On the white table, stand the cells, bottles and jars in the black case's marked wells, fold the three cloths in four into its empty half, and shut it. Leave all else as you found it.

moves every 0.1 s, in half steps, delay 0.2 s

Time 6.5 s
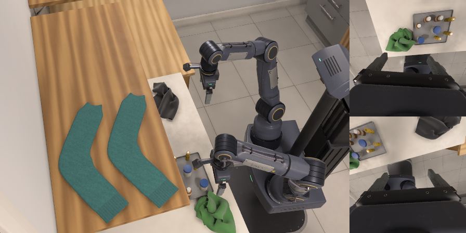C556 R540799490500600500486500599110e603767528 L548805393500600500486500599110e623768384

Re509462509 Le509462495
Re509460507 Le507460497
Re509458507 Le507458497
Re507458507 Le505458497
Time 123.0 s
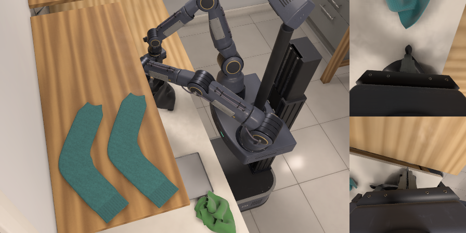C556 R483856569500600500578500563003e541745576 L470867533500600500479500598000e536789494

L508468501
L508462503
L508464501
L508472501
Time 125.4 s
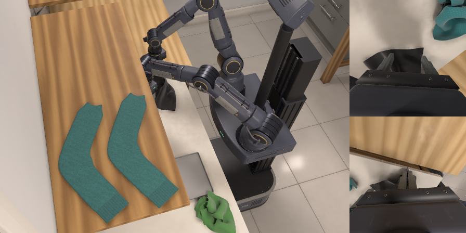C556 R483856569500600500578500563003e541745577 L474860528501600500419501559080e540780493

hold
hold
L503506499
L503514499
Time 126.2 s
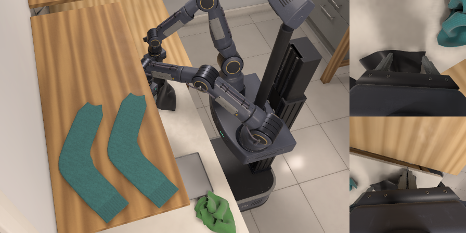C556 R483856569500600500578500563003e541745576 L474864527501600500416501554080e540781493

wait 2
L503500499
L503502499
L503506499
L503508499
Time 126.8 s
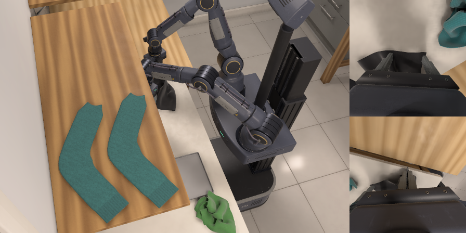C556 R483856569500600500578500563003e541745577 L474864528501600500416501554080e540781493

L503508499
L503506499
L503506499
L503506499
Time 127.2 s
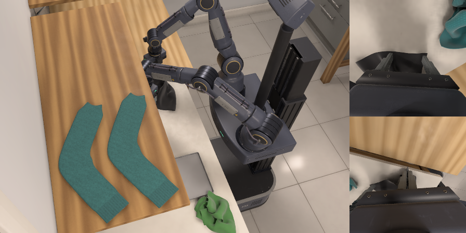C556 R483856569500600500578500563003e541745576 L474866528501600500416501554080e539782493

L503498499
hold
hold
hold
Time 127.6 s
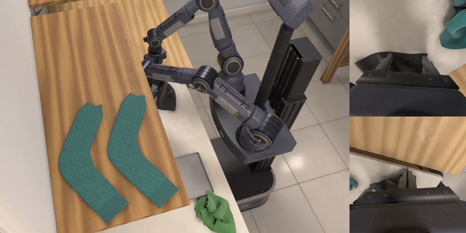C556 R483856569500600500578500563003e541745576 L474866528501600500416501554080e539782493

hold
hold
hold
L503500499
L503504499
hold
L503506499500500500496
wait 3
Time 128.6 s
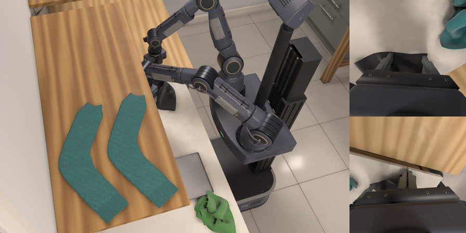C556 R483856569500600500578500563003e541745576 L474867528500600500416500554080e539782493

L505504497500500500495
hold
L505506497498500499496
hold
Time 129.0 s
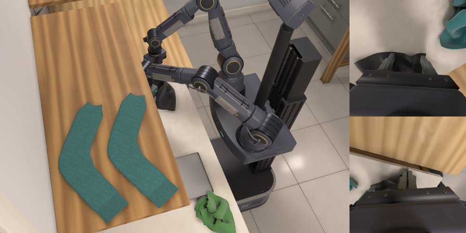C556 R483856569500600500578500563003e541745576 L474867528500600500416500554071e540781493

L504506499500500500496
hold
L505504497501500498496
hold
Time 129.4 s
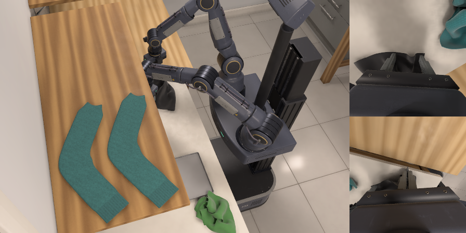C556 R483856569500600500578500563003e541745576 L474867528500600500416500554064e540781493

L503506499
hold
hold
hold
L503504497
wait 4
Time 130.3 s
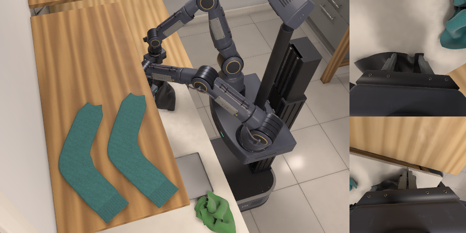C556 R483856569500600500578500563003e541745576 L474867528500600500416500554060e539782493

L503506497
hold
hold
hold
hold
hold
L503504497
hold
hold
hold
L503506497
hold
hold
hold
hold
hold
L503504497
hold
hold
hold
L503506497
hold
hold
hold
hold
hold
hold
L503504497
hold
hold
hold
L503506497
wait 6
L503504497
L503504497498500499496
hold
L503506497
hold
hold
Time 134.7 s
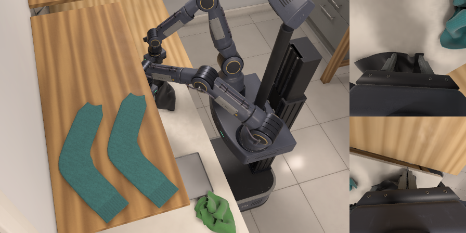C556 R483856569500600500578500563003e541745576 L474867528500600500416500554056e540782493

hold
hold
hold
hold
hold
hold
hold
hold
hold
hold
hold
hold
L505504497
hold
L505506497
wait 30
L505506497500500500495
hold
hold
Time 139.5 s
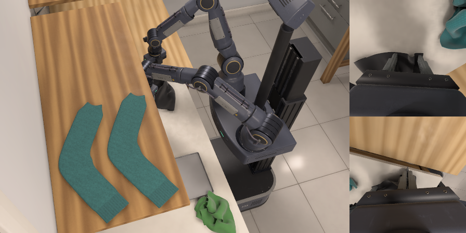C556 R483856569500600500578500563003e541745576 L474867528500600500416500554056e540781493

L503506499
L503506499501500498496
hold
L505506497500500500496
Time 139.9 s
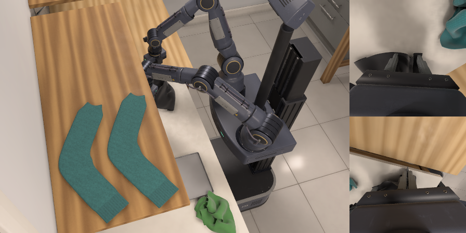C556 R483856569500600500578500563003e541745576 L474867528500600500416500554048e540782493

hold
L503506497498500499496
hold
hold
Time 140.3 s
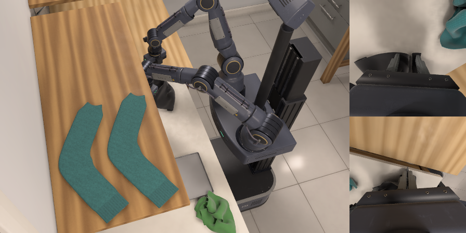C556 R483856569500600500578500563003e541745576 L474867528500600500416500554040e540782493

hold
L503504499500500500490
L503504499500500500490
L505504497
hold
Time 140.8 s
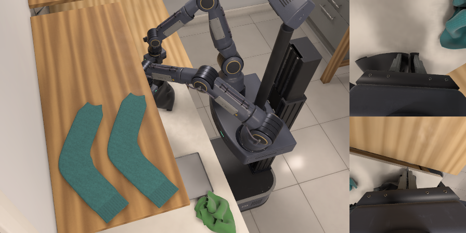C556 R483856569500600500578500563003e541745576 L474867528500600500416500554030e540782493

L505506497501500498493
hold
L505504497
L504504499498500499500
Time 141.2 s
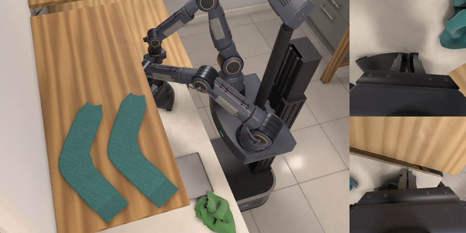C556 R483856569500600500578500563003e541745576 L474867528500600500416500554029e539782493

L503504499498500499492
hold
L503506497
hold
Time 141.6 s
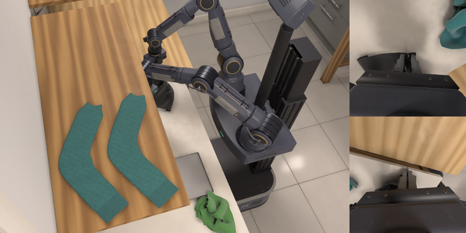C556 R483856569500600500578500563003e541745576 L474867528500600500416500554016e539782493

L503504497500500500492
L503504497500500500492
L505504497500500500495
L505506497500500500495
L505504497500500500495
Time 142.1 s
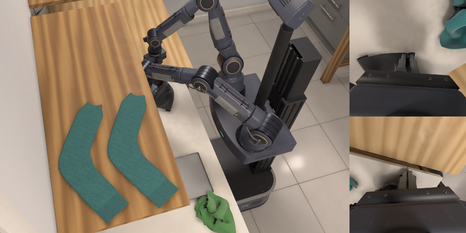C556 R483856569500600500578500563003e541745577 L474867528500600500416500554010e540782493

hold
L505506497499500497500
hold
hold
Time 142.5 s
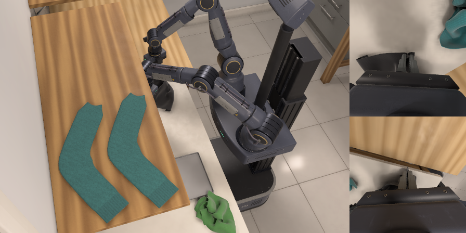C556 R483856569500600500578500563003e541745576 L474867528500600500416500554008e540782493

hold
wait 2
R503496499 L503498497
R503494499 L503488497
R503492499 L503476497
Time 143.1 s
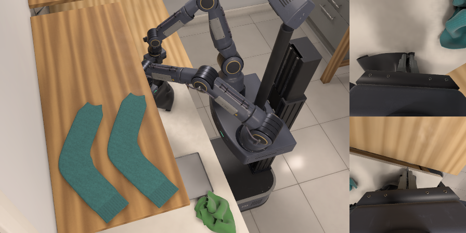C556 R483856569500600500578500563003e541745577 L474866528500600500416501554008e540782493

R503490499 L504464499
R503486497 L507456498
R504480495 L508448494
R510470491500496500500 L520446486500498500500
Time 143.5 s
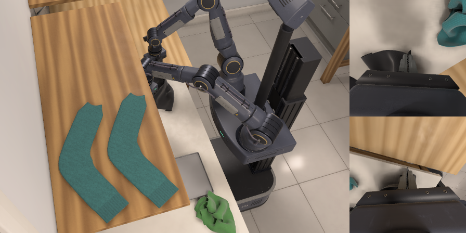C556 R483854569500600500578500563003e542744577 L474860527501600500416501554003e541779492

R514460484500494500500 L530446479500494500500
R517456480500494500500 L538448475500494500500
R516454478500494500500 L541450474500494500500
R516452478500492500500 L541448474500494500500
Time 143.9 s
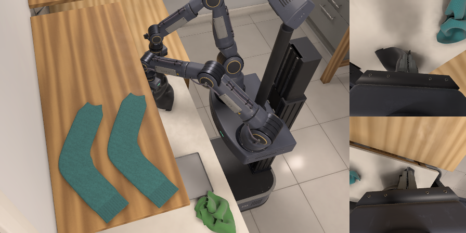C556 R485846566500600500576500565003e548742577 L480849524501600500414501551003e547768489

R517452480500492500500 L541450474500494500500
R517454480500494500500 L541450474
R518454479500494500500 L541450474500496500500
R518452479500494500500 L541448472500494500500
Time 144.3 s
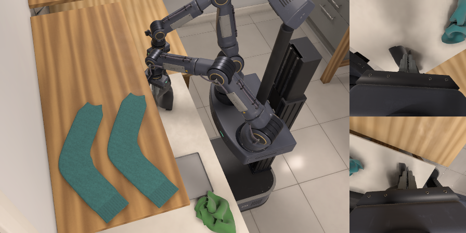C556 R488836562500600500572500569003e555740579 L488838518500600500412500548003e555757483

R518452477500494500500 L541450472500494500500
R520454473500494500500 L542450470498494499500
R525456470500494500500 L542454468
R528456467500494500500 L543456466501496498500
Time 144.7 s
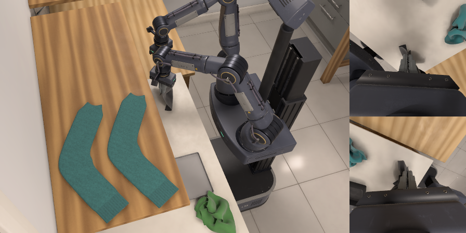C556 R492826557500600500569500572003e561740581 L497827512500600500410500544003e564748478

R529456465501494498500 L543456466
R529454463 L543454466500496500500
R529458465500496500500 L542456468
R529458463500494500500 L543456466500496500500
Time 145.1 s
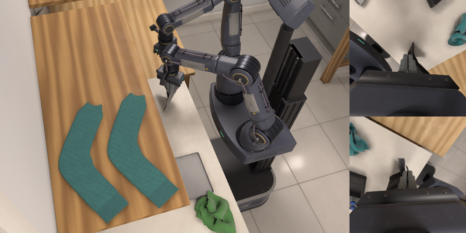C556 R498817550500600500566500575003e566739582 L505818505500600500409500542003e574742470

R529456463500494500500 L543456466500496500500
R529456463500496500500 L546456465498496499500
R529458465500496500500 L543456466
R526460467501496498500 L540458469500498500500
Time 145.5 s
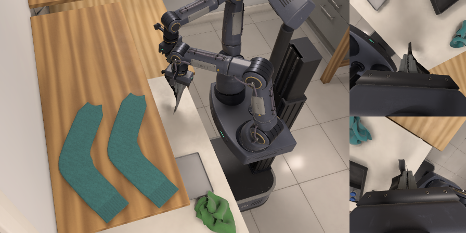C556 R503808542500600500563501578003e569740584 L514808498500600500408500539003e584738463

R522464472501496498500 L535464472500496500500
R520470477500496500500 L529470476
R519476481 L525476481
R513482485500498500500 L521482488500498500500
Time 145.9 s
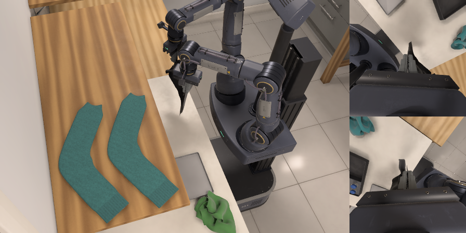C556 R508800536500600500561500580003e569740584 L522800492500600500407500537003e592736457

R510486491 L516486491
R506492494500498500500
hold
hold
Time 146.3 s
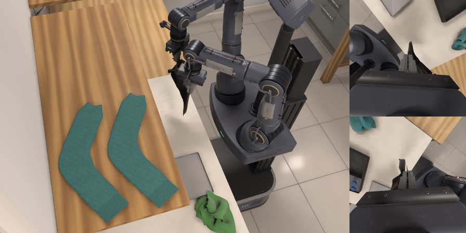C556 R510797534500600500560500580003e569740584 L525798490500600500407500536003e594736454

hold
L503498499
hold
hold
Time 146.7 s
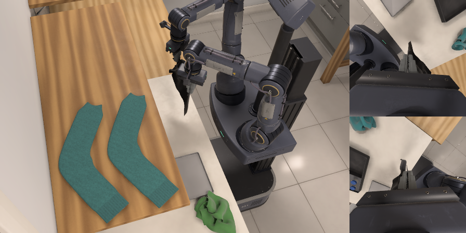C556 R510797533500600500559500580003e569740584 L525798490500600500407500536003e594736454

R502500501
hold
hold
hold
hold
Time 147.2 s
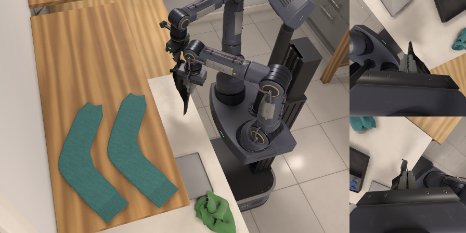C556 R510797534500600500559500580003e569740584 L525798490500600500407500536003e594736454

hold
hold
hold
hold
hold
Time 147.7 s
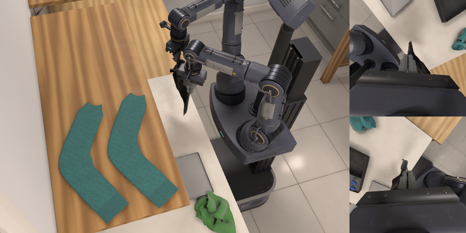C556 R510797534500600500559500580003e569740584 L525798490500600500407500536003e594736454

hold
R501498503 L503498497
R500498506 L504498493
R501498509 L505500491
R501498509 L505500491
R499500508 L507498492
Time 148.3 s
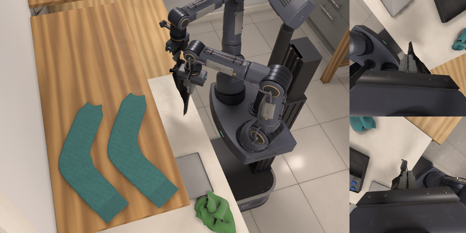C556 R509797535500600500559500580003e570740585 L525798489500600500407500536003e595735453

R499500508 L508498490
R499498508 L506500489
R499498508 L504500489
R503498497 L501498503
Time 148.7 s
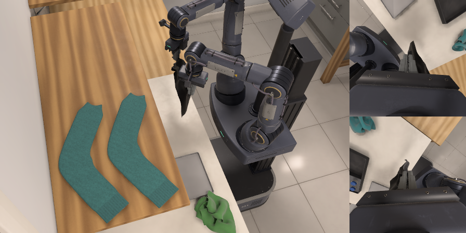C556 R509797536500600500559500580003e570740585 L526798487500600500407500537003e596735452

hold
hold
hold
hold
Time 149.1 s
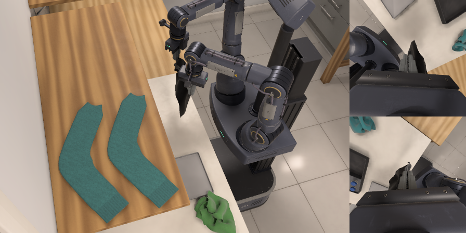C556 R509797536500600500559500580003e570740585 L525798487500600500407500536003e596735452

hold
hold
R502498501500500500537 L503500499
hold
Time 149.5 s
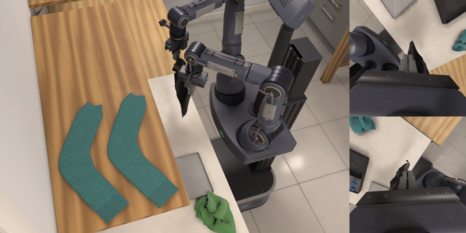C556 R509797536500600500559500580003e570740585 L526798487500600500407500536003e596735452

hold
hold
hold
hold
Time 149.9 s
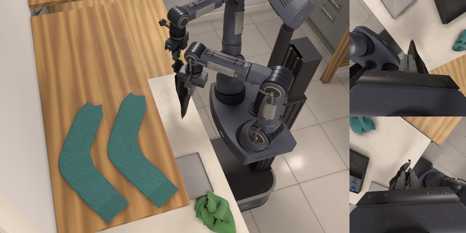C556 R509797536500600500559500580028e570740585 L526798487500600500407500536003e596735452

hold
hold
hold
hold
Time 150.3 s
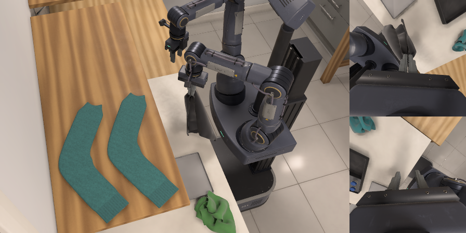C556 R509797536500600500559500580040e570740585 L526798487500600500407500536003e596735452

R501498504 L500494500
R498496512 L497490501
R495492521 L494486504
R494490530 L494482506
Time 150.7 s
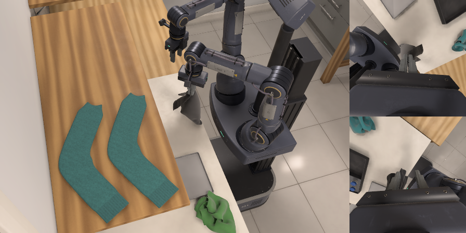C556 R508797537500600500559500580040e570740585 L525797487500600500407500536003e595735453

R490490535 L491480508
R490492537500496500500 L489478507
R490496530500484500500 L492482506
R492500525502474501503 L496486505
